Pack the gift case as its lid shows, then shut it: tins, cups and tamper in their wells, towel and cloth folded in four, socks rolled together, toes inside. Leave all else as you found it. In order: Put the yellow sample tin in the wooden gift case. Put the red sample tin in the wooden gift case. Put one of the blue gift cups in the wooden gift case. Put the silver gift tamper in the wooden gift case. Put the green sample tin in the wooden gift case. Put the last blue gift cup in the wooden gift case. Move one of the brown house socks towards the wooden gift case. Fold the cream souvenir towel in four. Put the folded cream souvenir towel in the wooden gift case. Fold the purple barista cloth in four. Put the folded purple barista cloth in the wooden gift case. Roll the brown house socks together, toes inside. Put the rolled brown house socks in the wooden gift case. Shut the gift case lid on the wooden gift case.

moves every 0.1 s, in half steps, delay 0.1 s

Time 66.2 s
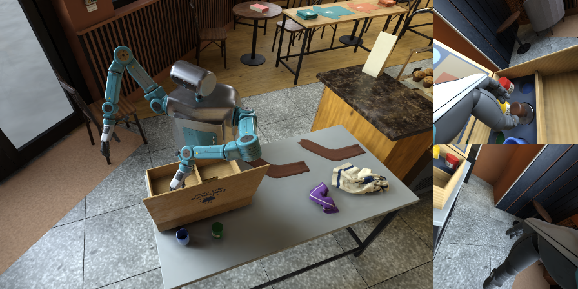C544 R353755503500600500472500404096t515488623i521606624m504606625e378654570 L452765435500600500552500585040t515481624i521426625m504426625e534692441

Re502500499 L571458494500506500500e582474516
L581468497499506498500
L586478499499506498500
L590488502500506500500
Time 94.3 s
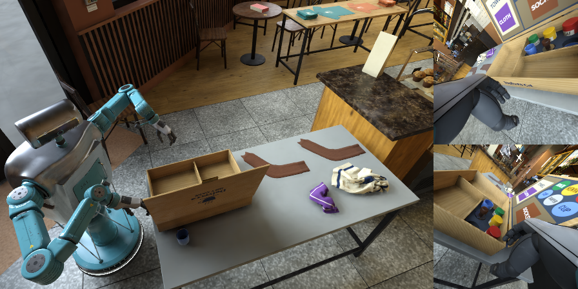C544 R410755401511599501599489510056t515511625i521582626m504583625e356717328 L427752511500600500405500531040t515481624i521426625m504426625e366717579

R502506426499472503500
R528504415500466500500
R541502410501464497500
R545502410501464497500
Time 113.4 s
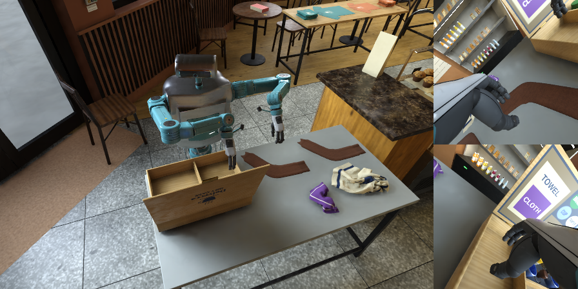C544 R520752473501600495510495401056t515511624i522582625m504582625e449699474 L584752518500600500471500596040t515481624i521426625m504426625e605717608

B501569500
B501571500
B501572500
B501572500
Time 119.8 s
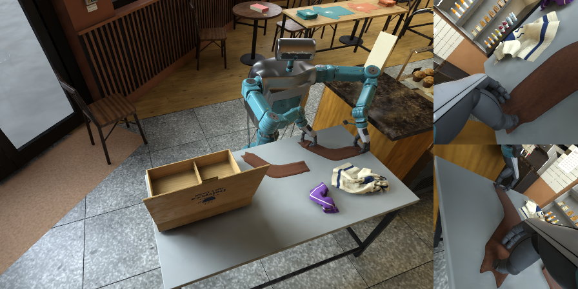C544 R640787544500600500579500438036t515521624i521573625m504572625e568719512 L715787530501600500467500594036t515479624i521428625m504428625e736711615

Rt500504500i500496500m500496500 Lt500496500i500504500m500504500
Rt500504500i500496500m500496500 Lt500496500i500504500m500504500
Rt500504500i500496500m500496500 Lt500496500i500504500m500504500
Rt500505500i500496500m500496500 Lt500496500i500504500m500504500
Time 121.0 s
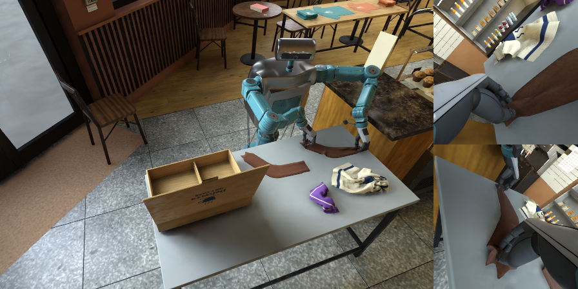C544 R640787544500600500579500438009t515535625i521560625m504558625e568719512 L715787530501600500467500594010t515466625i521441625m505441625e736711615

Rt500506500i500495500m500495500 Lt500494500i500505500m500504500
Rt500506500i500495500m500494500 Lt500494499i500505500m500505500
Rt499508499i500494500m500494499 Lt500493500i500505500m500505500
Rt499504499i500494499m500498499 Li500506499m500505500
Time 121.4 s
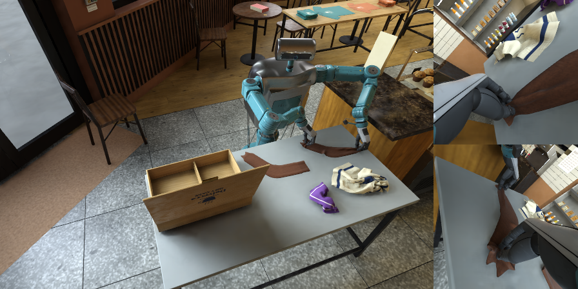C544 R640787544500600500579500438001t516538626i521555626m504554627e568719512 L715787530501600500467500594001t516462625i521446626m504446626e736711615

Ri500492498 Lt499497499i500507498m500506499
Rt500511497i499494498m500495498 Lt499494498i500504499m500502499
Rt501518494i499490496m501492497 Lt500485495i499509497m500504497
Rt502526490i498486494m501490496 Lt501477492i498513495m500506496
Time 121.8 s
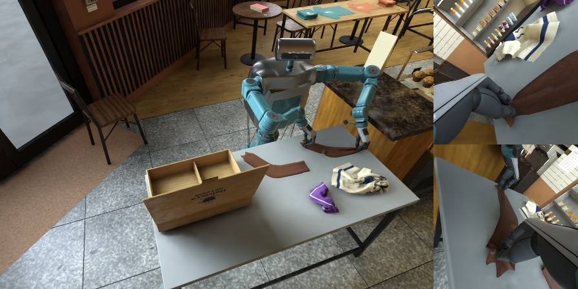C544 R640787544500600500579500438000t515538626i522552626m504554626e568719512 L715787530501600500467500594000t516463626i522448626m504449626e736711615

Lt502473490i498516493m500507496
Ri498485494
hold
Lm501506498
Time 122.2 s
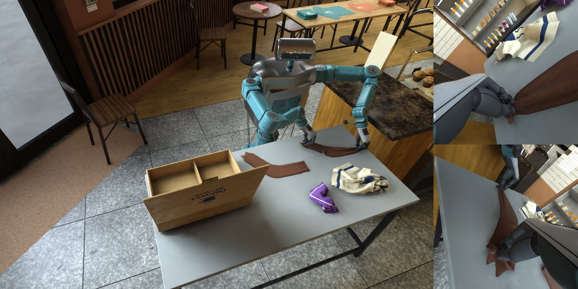C544 R640787544500600500579500438000t516539626i522553626m504552626e568719512 L715787530501600500467500594000t516460626i526450626m504451624e736711615

hold
Li493513494
R498500501 L503500501t501474490
R498496501 L503494501i493514494
R500488500i498485493 L500486500
R500478500 L499478498
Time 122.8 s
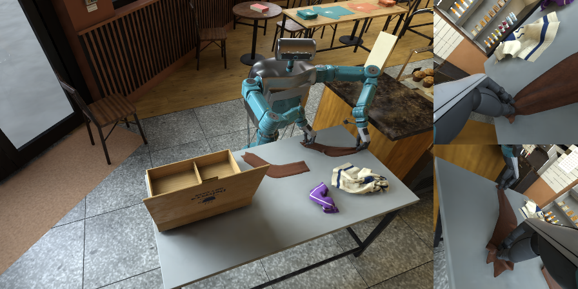C544 R640787544500600500579500438000t516539626i522553626m504551626e568719512 L715787531500600500467500594000t516460626i526449626m504451625e736711615

R498468496e495474498 L500470496
R499464492e492468497 L500464494
R499456487e485466495 L498456490
R498450484e481464495 L496450484
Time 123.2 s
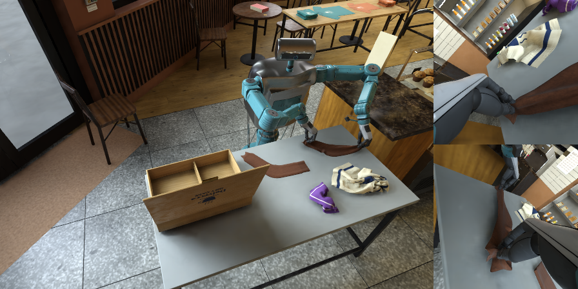C544 R640780543500600500579500438000t516540626i522553626m504551626e567714511 L715781530501600500467500594000t516460626i526449626m504451625e736709616

R495448483e476462495 L494446481
R492448480e472462496 L492446480
R485446478e464464496 L486446477
R477444477e458462498 L479446476
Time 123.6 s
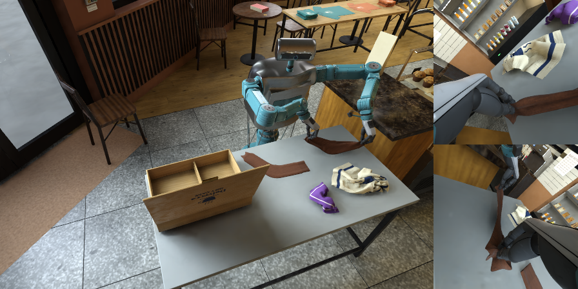C544 R638768539500600500579500438000t516540626i522553626m504551626e562706510 L713768525501600500467500594000t516460626i526449626m504451625e736705614

R473444476e452464498 L473444476
R471444477e448466500 L470444475
R471448477e449470502 L470448475
R474452478e457474505 L474452478
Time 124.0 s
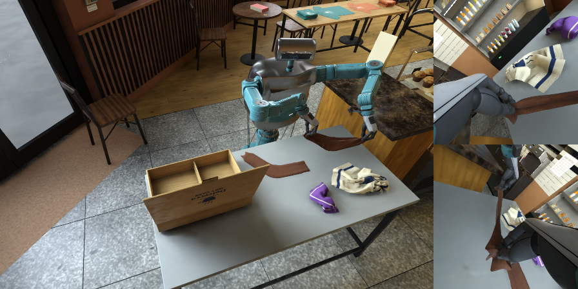C544 R632756534500600500579500438000t516540626i522553626m504551626e552699510 L707756520501600500467500594000t516460626i526449626m504451625e734699609

R481466484e465478504 L481466484
R489480489 L489478489
R496492495 L496492495
L500498500
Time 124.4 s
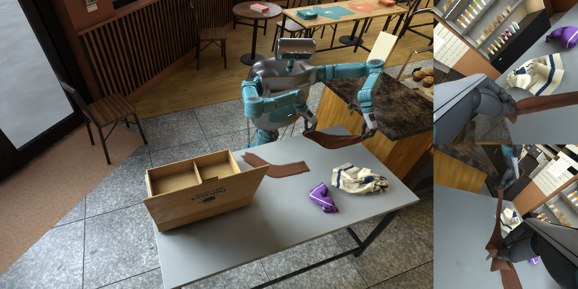C544 R629749531500600500579500438000t516540626i522553626m504551626e545694511 L704749517501600500467500594000t516460626i526449626m504451625e732695604

hold
R500500500 L500500500
hold
hold
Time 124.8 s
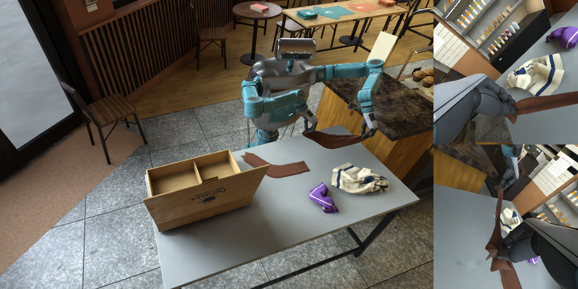C544 R629749531500600500579500438000t516540626i522553626m504551626e545694511 L704749517501600500467500594000t516460626i526449626m504451625e732695604

hold
hold
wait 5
R497500499 L497500499
R489500494 L489500494
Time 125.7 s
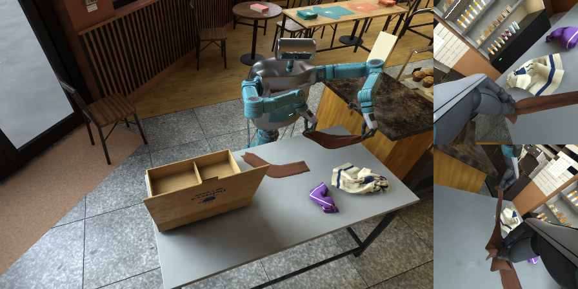C544 R629749531500600500579500438000t516540626i522553626m504551626e545694511 L704749517501600500467500594000t516460626i526449626m504451625e732695604

R477500486 L476500484
R456500471 L453500470500502500500
R436500459502502499500 L433500458e469480435
R424500451 L421498450e461478427
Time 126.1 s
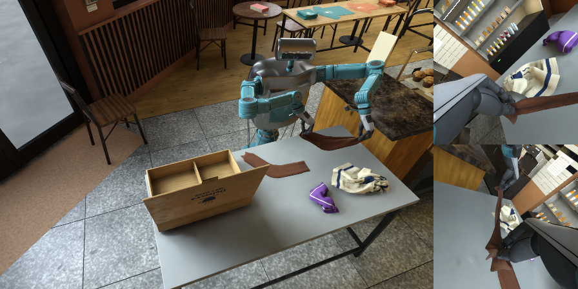C544 R622749526500600500579500438000t516540626i522553626m504551626e537695512 L696749513500600500468500595000t516460626i526449626m504451625e730694599

R420500448500502500500 L416498448500502500500e454480424
R420500448 L415500446e446486421
R420500448498502501500 L415500446498502501500e444492426
R420500448 L415500446498502501500e439496430
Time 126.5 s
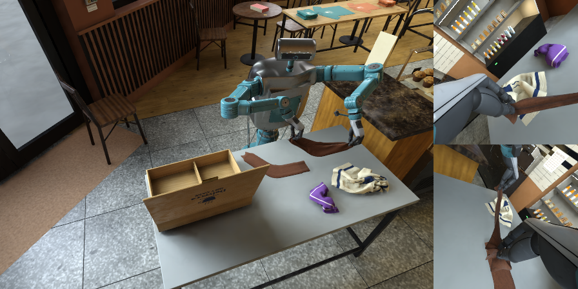C544 R605749516500600500578500437000t516540626i522553626m504551626e515699517 L678749502501600501469500595000t516460626i526449626m504451625e720689582

R420500448501502502500 L415500446e433498432
R420500448501504502500 L416500448500502500500e431502438
R420502448 L416500448e426504442
R420500448500502500500 L415502446498502501500e421506446
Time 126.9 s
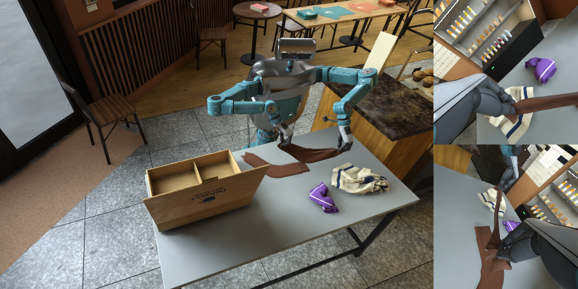C544 R588749505500600500576500435000t516540626i522553626m504551626e498703528 L660749490500600500470500595000t516460626i526449626m504451625e705689567

R420500447500502500500 L415500446498502501500e420508453
R420500448 L416498448500504500500e415514455
R420500448500502500500 L416500448e410520459
R420500448 L418502447498502501500e409530464
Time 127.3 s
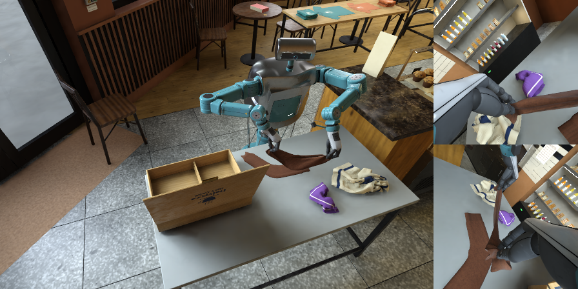C544 R572749495500600500576500435000t516540626i522553626m504551626e487707539 L644749480500600501471499596000t516460626i526449626m504451625e688691556

R424504451498502501500 L419504449e409548468
R430508457 L428508456e411556474
R437514463 L437514463e413552484
R445520471 L446520468
